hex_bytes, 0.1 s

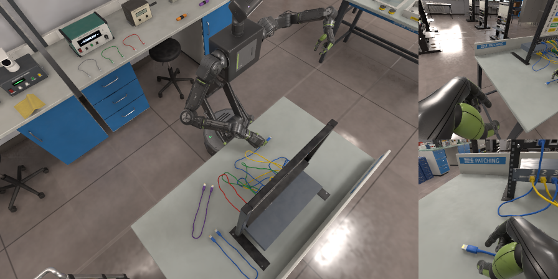R 259 1278 722, 46 78 43, 67 1 -74, 15, tips 15 26 125, 15 68 125, 7 44 74, -10 40 66, -22 39 59. L 625 1038 1207, -54 77 -34, -54 -1 84, 14, tips 15 -26 124, 15 -67 126, 7 -44 74, -10 -40 66, -21 -39 60. Base. Camera 1322, -5 87 49, 100 6 0

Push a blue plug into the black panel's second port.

81580F82080480B7EFD8B800800800800800800800800800800800800800800800800800800800800800DA2800800800800800800800800800800800800800800800800800800
